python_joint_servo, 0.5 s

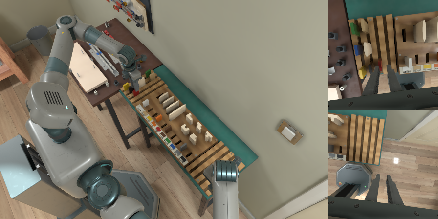R joints 94 82 -81 130 -81 99 -131, 407 -432 168, 0 0 -100, -1 -100 0, 21. L joints 99 58 -106 128 -91 81 -110, 475 289 73, 0 0 -100, 2 -100 0, 23. Torso joints 721. Base. Camera 144 -550 1200, 28 46 -84, 80 -60 -6
right.servo_j([1.640, 1.434, -1.415, 2.269, -1.421, 1.732, -2.286])
right.gripper.move(0.021)
left.servo_j([1.731, 1.017, -1.848, 2.229, -1.596, 1.405, -1.917])
left.gripper.move(0.023)
torso.move(0.721)
base.move(0.000, 0.000, 0.000)

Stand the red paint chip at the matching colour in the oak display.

right.servo_j([1.639, 1.434, -1.416, 2.270, -1.423, 1.731, -2.286])
left.servo_j([1.715, 1.041, -1.864, 2.220, -1.620, 1.388, -1.939])
